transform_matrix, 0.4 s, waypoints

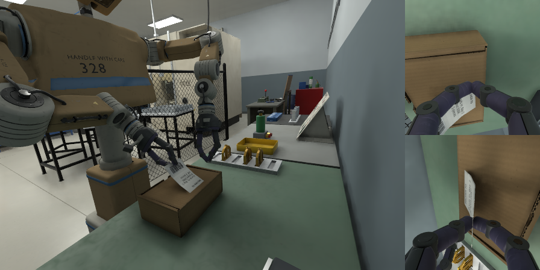R 330 -1 144, 69 22 -69, -70 0 -71, 0, tips 0 -6 146, 0 6 146. L 408 90 140, 14 -31 -94, 99 -1 15, 0, tips 0 5 146, 0 -6 146. Base. Camera 716 -403 377, -53 81 -26, 85 53 -8
right matrix: 0.155 -0.704 0.693 0.330 -0.975 0.005 0.223 -0.001 -0.160 -0.710 -0.686 0.144; gripper: 0.000; thumb: 0.000 -0.006 0.146; index: 0.000 0.006 0.146
left matrix: 0.058 0.988 0.143 0.408 0.950 -0.011 -0.312 0.090 -0.307 0.154 -0.939 0.140; gripper: 0.000; thumb: 0.000 0.005 0.146; index: 0.000 -0.006 0.146
base: 0.000 0.000 0.000

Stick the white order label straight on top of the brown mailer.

right matrix: 0.145 -0.736 0.661 0.324 -0.975 0.006 0.221 -0.002 -0.167 -0.677 -0.717 0.116; thumb: 0.000 0.005 0.140; index: 0.000 -0.008 0.139
left matrix: 0.059 0.988 0.142 0.406 0.950 -0.011 -0.312 0.052 -0.307 0.154 -0.939 0.120; thumb: 0.000 -0.005 0.141; index: 0.000 0.011 0.138
